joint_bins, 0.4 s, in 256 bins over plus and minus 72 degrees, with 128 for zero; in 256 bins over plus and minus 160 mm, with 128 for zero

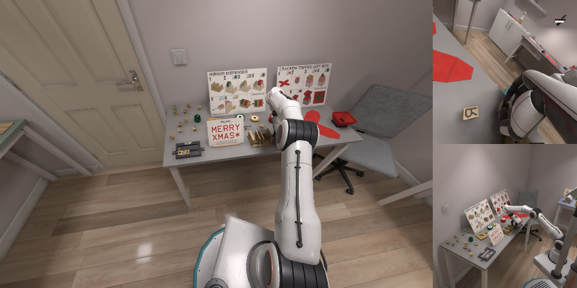R joints -9 60 51 -64 122 103, 700 -2 15, 0 0 -100, -69 -72 0, 10, tips 25 43 154, 25 89 156, 9 61 102, -14 57 91, -30 56 82. Torso joints 460. Base. Camera 15 182 721, 60 21 -77, 33 -95 0

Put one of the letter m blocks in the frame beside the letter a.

128 128 128 128 128 128 0 128 129 128 128 127 128 127 128 127 128 128 127 128 128 127 128 128 128 128
